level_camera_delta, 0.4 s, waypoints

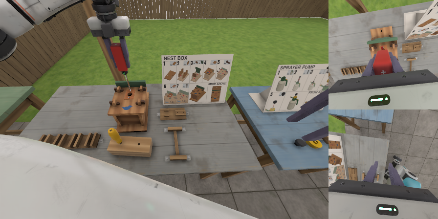R 340 237 132, 0 100 0, 2 0 -100, 40. L -190 264 469, 0 100 -1, 100 0 5, 42. Base. Head 17 52. Camera 564, 0 78 62, 100 0 0

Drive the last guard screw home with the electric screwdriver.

R500500500500500500500 L500513500500501500490 E500500
